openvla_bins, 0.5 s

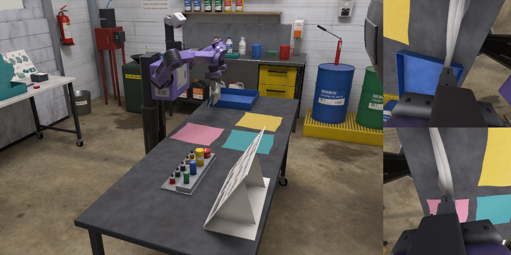R 142 -254 2077, 2 92 40, 96 10 -27, 2. L 194 -324 2235, 2 91 41, -96 -10 27, 2. Base. Camera 817, -2 -92 -40

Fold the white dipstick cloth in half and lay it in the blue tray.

128 128 129 128 126 128 0 128 128 129 128 126 127 0 128 128 176
